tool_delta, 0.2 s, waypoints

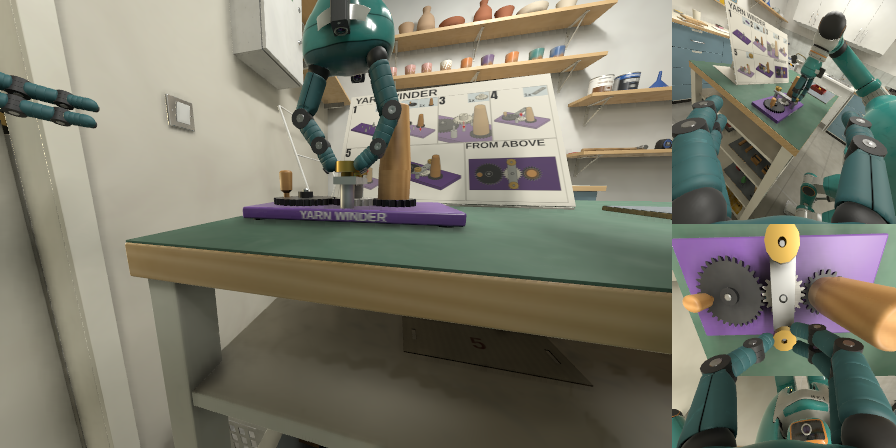R 12 -27 251, 1 100 0, 98 -1 -20, 18, tips 0 -19 145, 12 15 146, -12 16 146. L -301 -113 238, 95 7 29, 30 -33 -90, 126, tips 0 75 145, 12 -74 147, -12 -74 147. Base. Camera 43, 0 18 98, 100 0 0

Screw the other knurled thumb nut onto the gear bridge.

R500501499500500590484t500513495i500490496m500490496 L500500500 B499500500
